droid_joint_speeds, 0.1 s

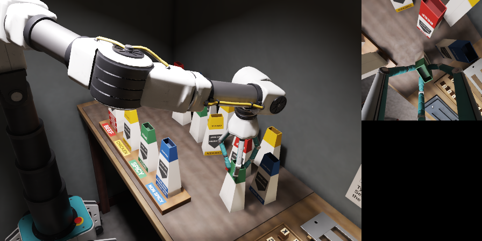R joints 70 74 -88 68 -89 72 -113, 495 -570 957, 0 0 -100, 29 -96 0, 33, tips 0 -23 199, 22 13 199, -19 10 199. Torso joints 516. Base. Camera -37 -1039 1616, 46 67 -58, 84 -55 3

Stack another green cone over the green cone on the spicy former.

[0.18, 0.16, 0.08, 0.35, -0.09, 0.25, 0.30, 0.89, 0.000, 0.000, 0.000, 0.000, 0.000, 0.000, 0.000, 0.000, 0.000, 0.000, 0.000, 0.000, 0.00]
